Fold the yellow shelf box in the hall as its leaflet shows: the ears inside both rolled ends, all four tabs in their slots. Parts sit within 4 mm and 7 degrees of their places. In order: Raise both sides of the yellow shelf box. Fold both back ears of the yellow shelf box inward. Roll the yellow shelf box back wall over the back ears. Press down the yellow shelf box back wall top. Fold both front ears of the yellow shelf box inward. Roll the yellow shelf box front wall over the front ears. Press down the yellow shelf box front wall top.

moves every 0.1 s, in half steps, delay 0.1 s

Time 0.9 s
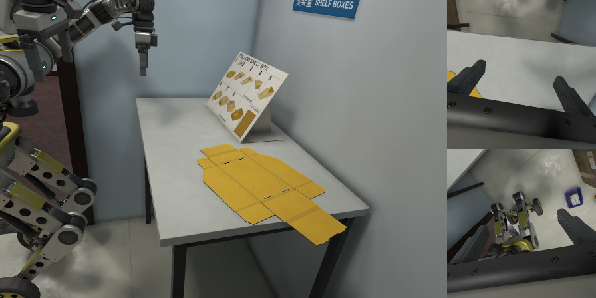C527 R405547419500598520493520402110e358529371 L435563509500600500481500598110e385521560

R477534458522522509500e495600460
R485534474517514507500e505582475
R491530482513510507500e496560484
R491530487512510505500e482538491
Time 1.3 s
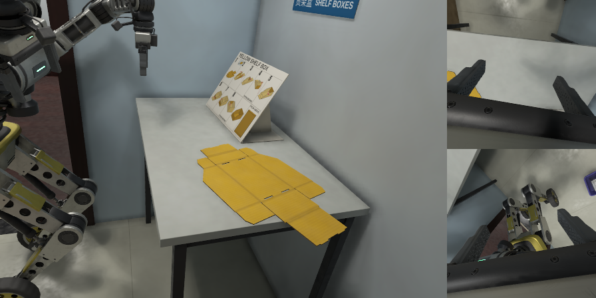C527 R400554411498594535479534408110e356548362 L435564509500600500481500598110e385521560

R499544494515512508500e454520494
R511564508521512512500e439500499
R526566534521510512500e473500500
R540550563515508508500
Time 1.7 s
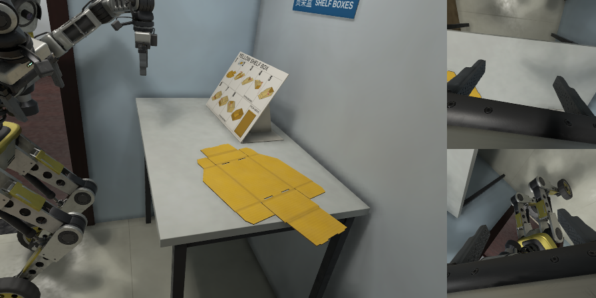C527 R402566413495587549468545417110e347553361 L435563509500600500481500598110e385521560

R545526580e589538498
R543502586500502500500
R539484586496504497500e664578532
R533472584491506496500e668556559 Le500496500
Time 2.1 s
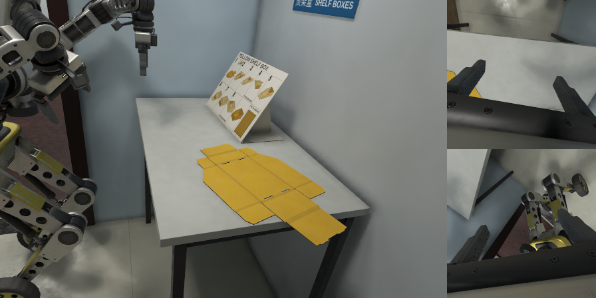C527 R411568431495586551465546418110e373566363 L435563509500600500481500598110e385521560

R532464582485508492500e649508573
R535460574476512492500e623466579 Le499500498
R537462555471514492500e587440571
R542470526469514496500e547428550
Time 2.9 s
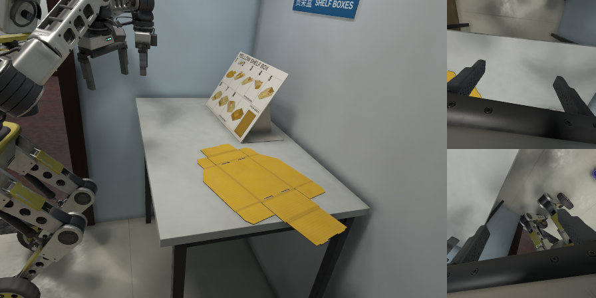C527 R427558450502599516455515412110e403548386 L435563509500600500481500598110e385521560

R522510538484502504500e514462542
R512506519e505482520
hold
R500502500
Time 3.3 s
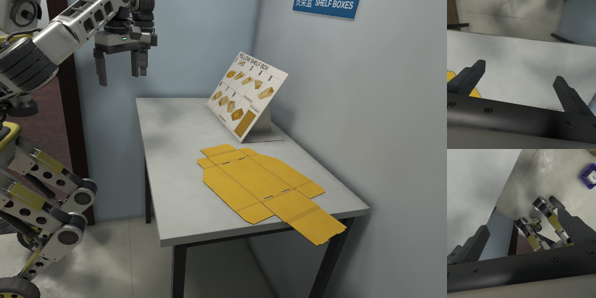C527 R431559456499600506453505412110e407538395 L435563509500600500481500598110e385521560

hold
B500500498
B500500491
B500500479
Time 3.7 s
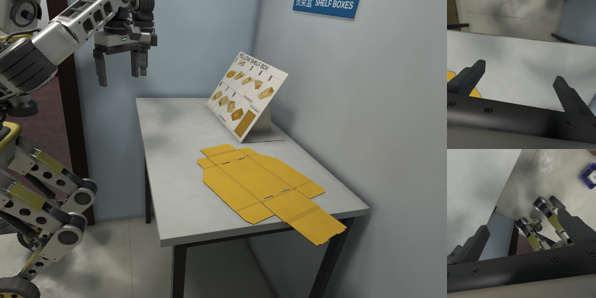C527 R431559456499600506453505412110e406538394 L435563509500600500481500598110e385521560

R499500498 B500500466
L501500497 B500500454
R499500498 B500500444
R499500498 B500500435
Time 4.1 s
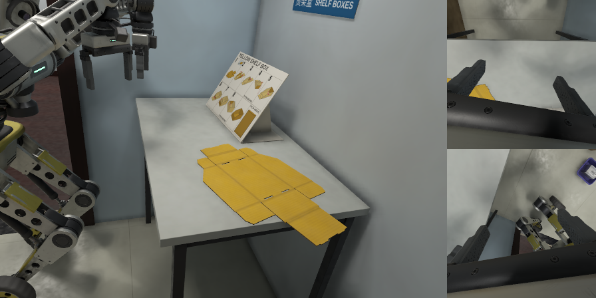C527 R427559445500600506443505418110e398539387 L437563496500600500492500600110e392521554

L499500498 B500500429
R499500498 B500500425
B500500423
B500500423
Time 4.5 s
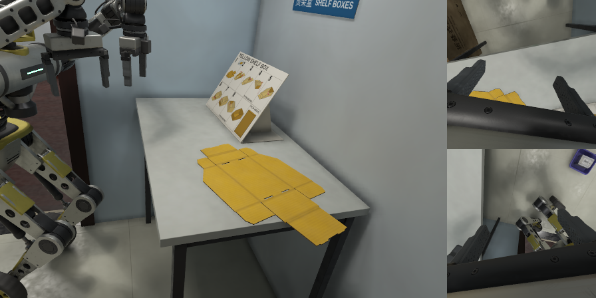C527 R415559424501600506427505432110e375539375 L436563472500600500514500599110e404521539

B500500426
B500500430
B500500437
B500500446
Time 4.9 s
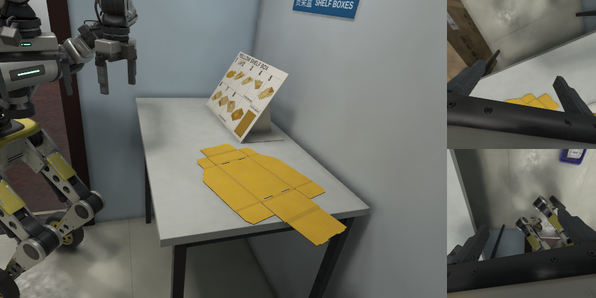C527 R398559405503600505413505451110e344539366 L430563447500600500537500593110e415521516

B500500456
R503500501 L501500502 B500500468
B500500480
B501500492
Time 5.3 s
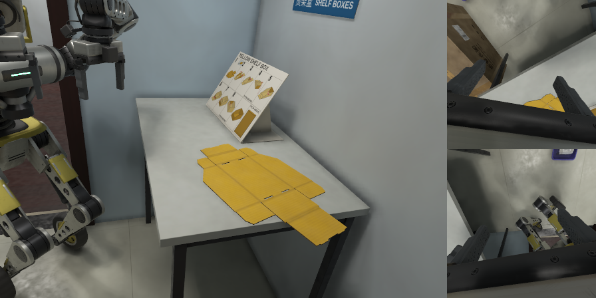C527 R389559398503600505408505460110e332539365 L425563436500600500546500589110e418521507

R501500502 L501500502 B508500499
B520500501
B534500501
B546500500
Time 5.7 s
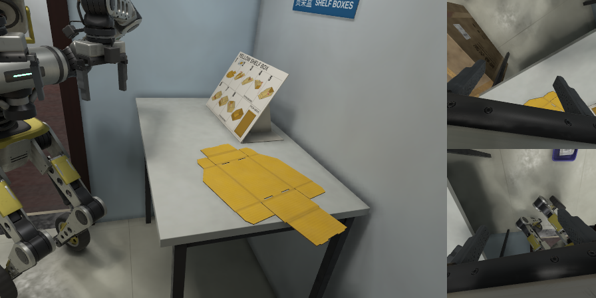C527 R396559395504600505408505460110e338539361 L432563433500600500546500589110e425521504

B555500500
B561500500
B563500501
B562500500
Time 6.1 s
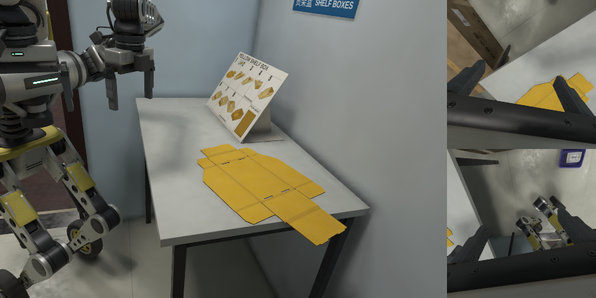C527 R415559384503600505408505460110e355539353 L451563423500600500546500589110e441521495

B557500500
B550500500
B540500501
B528500500
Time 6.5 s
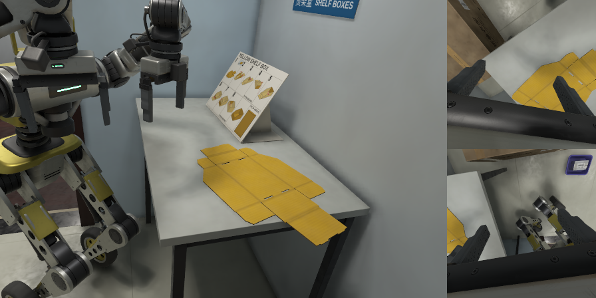C527 R438559373503600505408505460110e381539340 L474564411500600500546500589110e467521482

B514500500
hold
hold
B501500500
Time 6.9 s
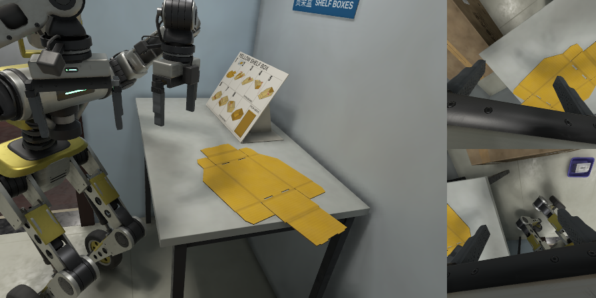C527 R441559371503600505408505460110e384539338 L477563410500600500546500589110e470521480

B503500500
B505500500
B505500500
B506500500
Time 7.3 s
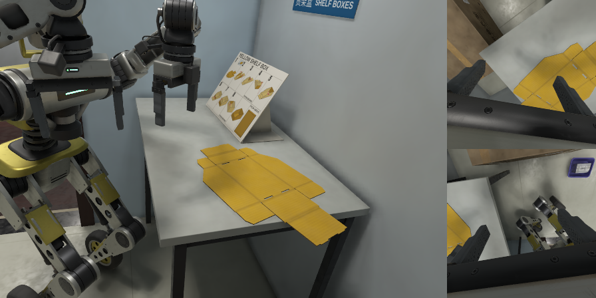C527 R443559370503600505408505460110e385539337 L478563409500600500546500589110e471521480

B507500500
B508500500
B508500500
B508500500
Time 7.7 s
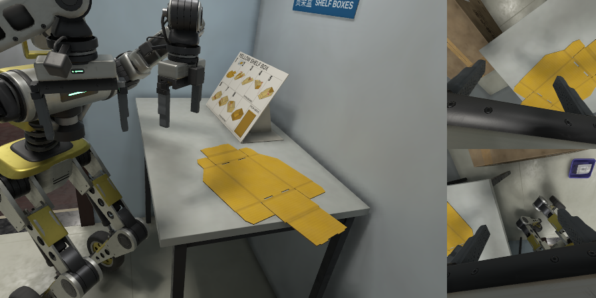C527 R445559369503600505408505460110e388539336 L481563408500600500546500589110e474521478

B509500500
B510500500
B510500500
B510500500
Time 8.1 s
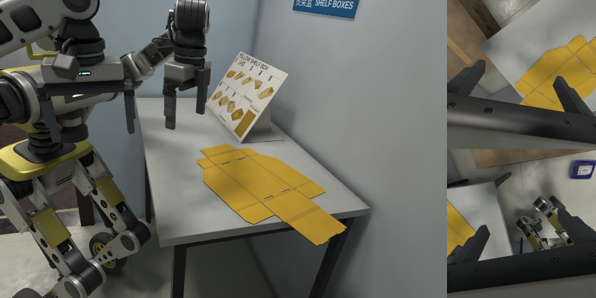C527 R449559367503600505408505460110e391539334 L484563406500600500546500589110e477521477

B510500500
B511500500
B511500500
B511500500
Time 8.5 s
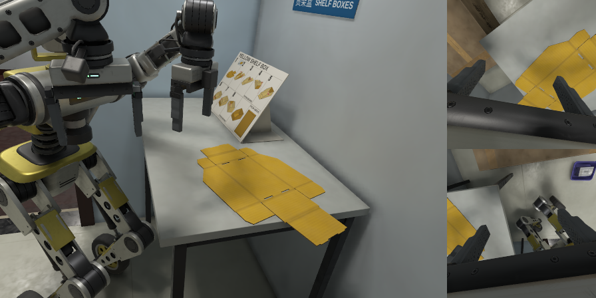C527 R452559365503600505408505460110e395539332 L488563404500600500546500589110e481521475

B511500500
B511500500
B510500501
B510500501
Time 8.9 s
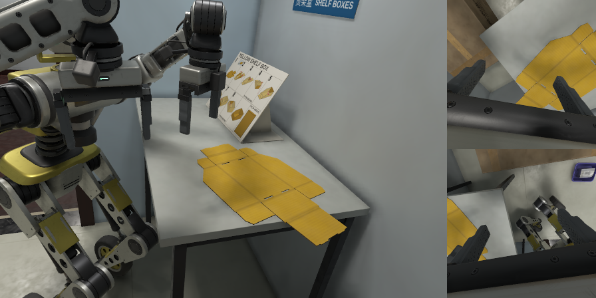C527 R457559363503600505408505460110e400539330 L493563402500600500546500589110e486521472

B510500500
B510500499
B509500500
B508500500
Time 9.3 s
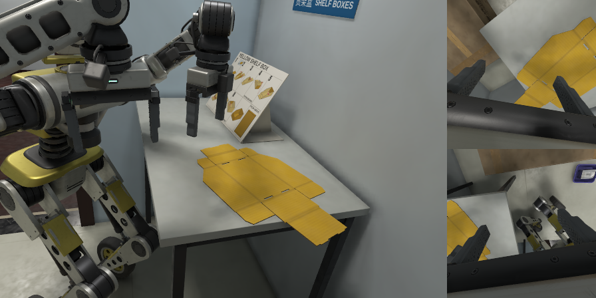C527 R461559361503600505408505460110e403539328 L497563400500600500546500589110e490521470

B507500500
B507500500
B506500500
B505500500
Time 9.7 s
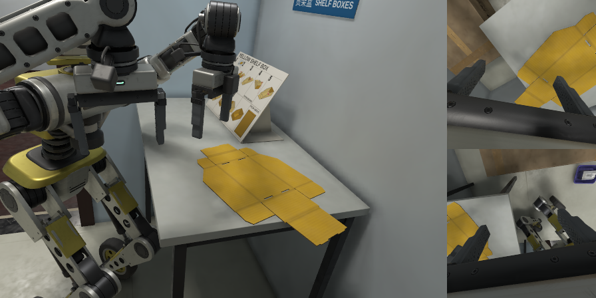C527 R463559360503600505408505460110e406539327 L499563398500600500546500589110e492521469

B504500500
B503500500
B503500500
hold
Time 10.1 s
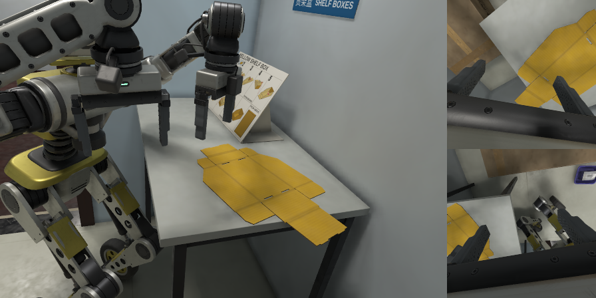C527 R465559359503600505408505460110e407539326 L501563398500600500546500589110e493521468

hold
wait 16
B500500501
B500500507
B500500518
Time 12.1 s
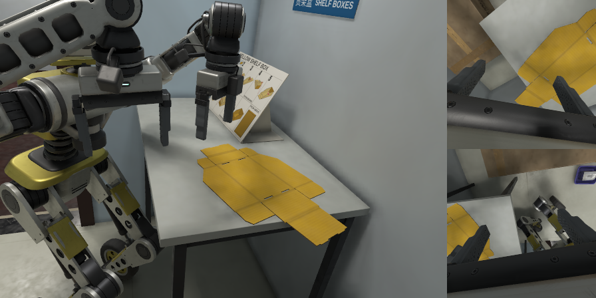C527 R465559359503600505409505460110e408539326 L501563398500600500546500589110e494521469

B500500531
R501500502 L501500502 B500500544
B500500555
R501500502 L501500502 B500500564
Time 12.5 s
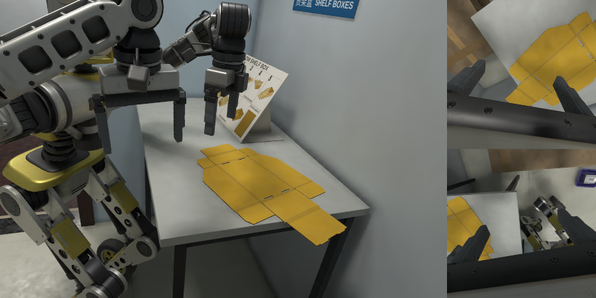C527 R472559364503600505412505452110e418539326 L505563406500600500538500592110e492521476

R503500501 L501500502 B500500570
B500500575
B500500577
B500500576
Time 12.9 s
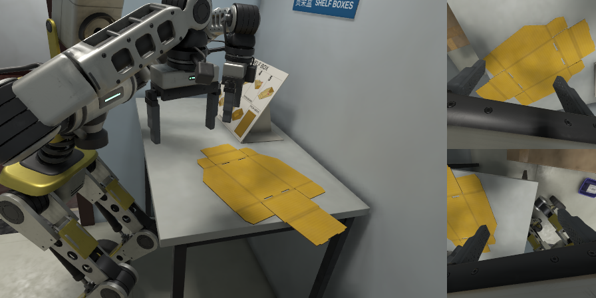C527 R490559383501600506426505433110e449539335 L512563431500600500516500599110e481521499

B500500573
B500500568
B500500561
B500500551
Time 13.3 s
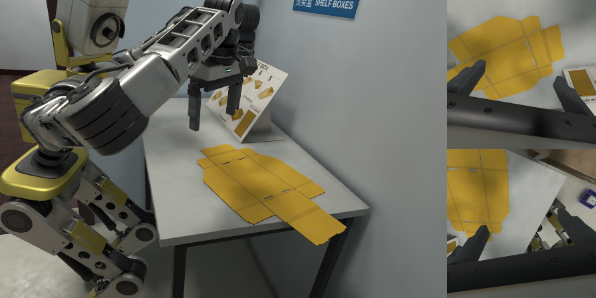C527 R500559401500600506440505420110e467538344 L513563452500600500497500600110e472521511

B500500540
R499500498 B500500527
B500500514
R498500496 L501500497
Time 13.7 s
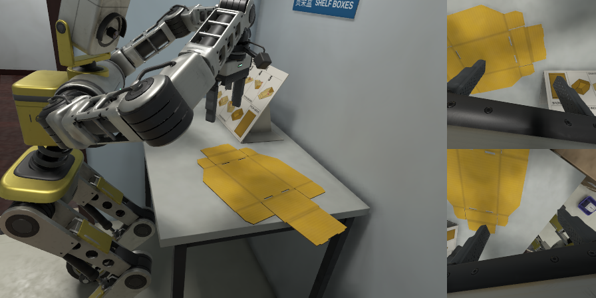C527 R506559414500600506451505413110e480539353 L511563467500600500484500599110e463521519

hold
hold
hold
R500500500500500500494 L500500500500500500481
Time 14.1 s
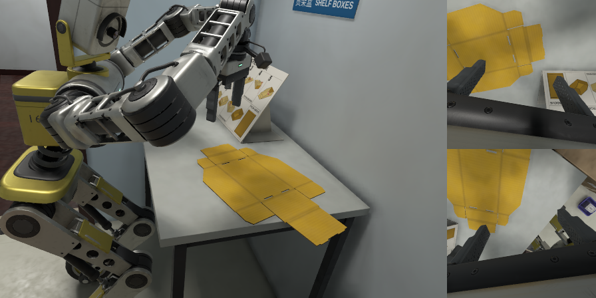C527 R505559414500600506451505413110e479539353 L511563467500600500484500599110e463521519

L502502499498496501500
R500502500500500500482e495494498 L506506499498492501486
R501504502e492490497 L516516496495480503500
R501504502501502502497e494492496 L523524493491470504500
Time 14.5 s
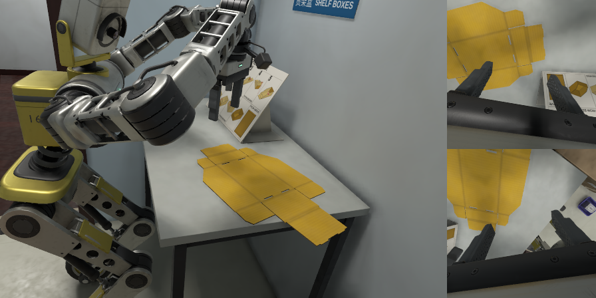C527 R505559414500600506451505413092e479538353 L513565466499600498476502597089e464522518

R502512504504504503500e495496494 L528528493489464505500
R502522504504506504500e494500492 L530528492489464505500
R503530505505506506500e493502490 L530528492489462505500
R504532507506508508500 L530528492491462504500
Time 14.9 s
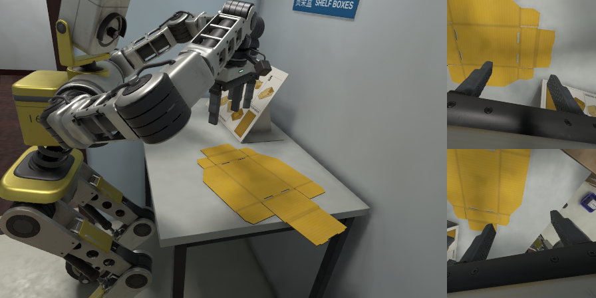C527 R506564415497600509447506415089e477537351 L519571464496599490451507587089e467526517

R504532507506508508500 L530528492491462504500
R504534507506508508500 L530528492488464504500
R504534507506508508500 L530528492488464504500
R504534507506508508500 L530526494489462505500
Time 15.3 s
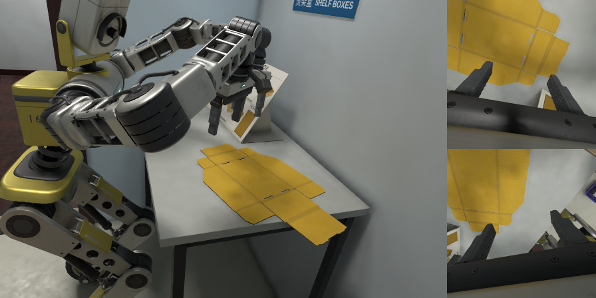C527 R507571417491599514442506419089e478541350 L525577463497598481429511569089e470530517

R504534507508508507500 L531528491489462505500
R504534507508508507500 L532528493489464505500
R504534507506508508500 L532528493489464505500
R504534507506508508500 L530528494489464505500
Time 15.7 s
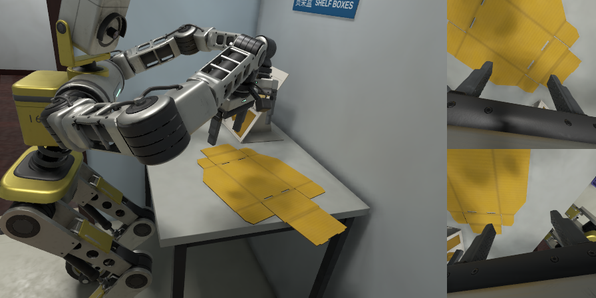C527 R507578418487597520437507423089e479545348 L532583461499596473412512546089e472535516

R504534507506508508500 L530526492490462503500
R504532507506508508500 L532526493490462503500
R504532507506508508500 L532528493489464505500
R505534506506508508500 L532528493489464505500e507514492
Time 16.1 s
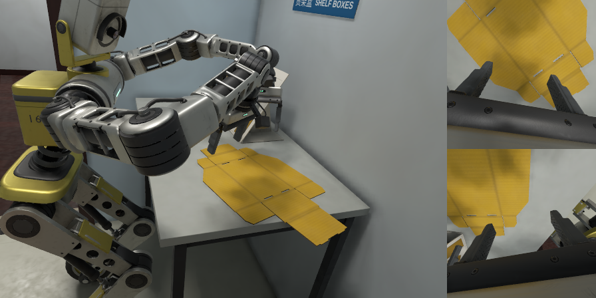C527 R508585420482595525432506427089e479549347 L538589459504594466402511519089e474540515

R504534507508508507500 L532526493489462505500
R504532507507508505500 L532526493489462505500
R504532507505508506500 L533528495489464505500
R505532506506510508500 L533528495490464503500
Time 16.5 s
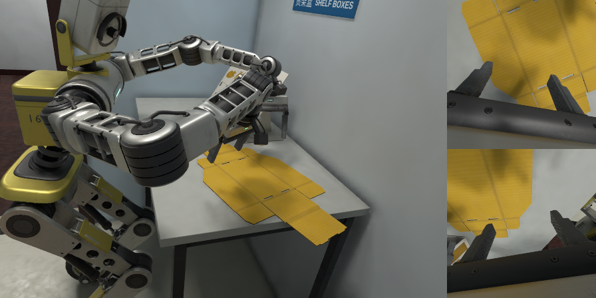C527 R509592421479593531427506432089e479553346 L545595458510591461401507491089e476543513

R505534506506510508500 L531528495490462503500
R504534507506508508500 L530528494489462505500
R504532509506508508500 L533528495489464505500
R504532507508508507500 L533526495491464504500
